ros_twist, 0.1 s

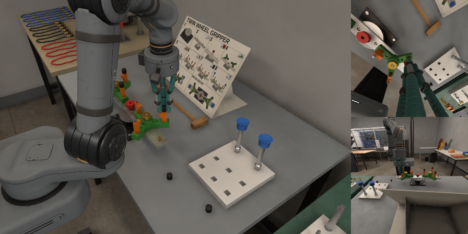R 465 84 1003, 1 0 -100, 100 0 1, 16. Base. Camera 108 -520 1523, 43 65 -63, 83 -56 0

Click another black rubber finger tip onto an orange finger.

twist: {linear: {x: 0.002, y: -0.001, z: 0.011}, angular: {x: 0.00, y: 0.00, z: 0.00}}
gripper: {position: 0.032}
cmd_vel: {linear: {x: 0.000, y: 0.000}, angular: {z: 0.00}}
